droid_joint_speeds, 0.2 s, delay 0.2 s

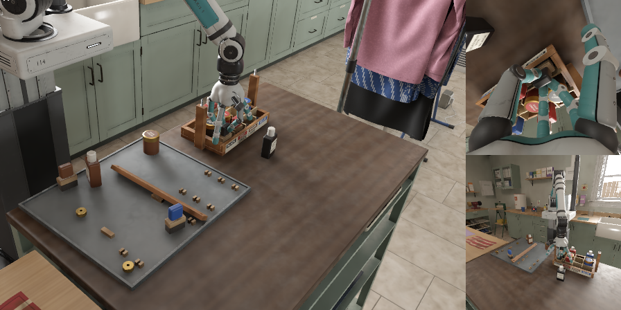R joints -29 47 93 0 40 -151, 564 282 963, 0 0 -100, -100 -1 0, 16, tips 0 -18 147, 89 -29 145, 9 12 146, -9 12 146, -94 -30 143. Torso joints 822. Base. Camera 1215 -725 1683, -43 70 -57, 82 57 9

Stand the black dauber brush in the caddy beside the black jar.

[0.00, -0.01, 0.01, 0.00, 0.00, 0.00, 0.87, 0.000, -0.015, 0.002, 0.000, 0.000, 0.000, 0.001, 0.007, 0.001, -0.001, 0.007, 0.001, 0.000, 0.000, 0.000, 0.000, 0.000, 0.000, 0.00]
